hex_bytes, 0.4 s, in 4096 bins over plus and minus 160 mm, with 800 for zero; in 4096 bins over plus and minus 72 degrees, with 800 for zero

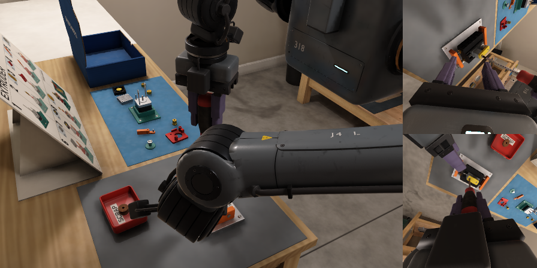R 10 359 524, 1 100 0, -92 1 39, 30. L 2 484 442, 7 71 70, 8 -70 71, 58. Base. Camera 595, 0 60 80, 100 0 0

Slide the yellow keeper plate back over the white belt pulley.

7FE8007D48027FD36FFF0800800800800800800618800800800
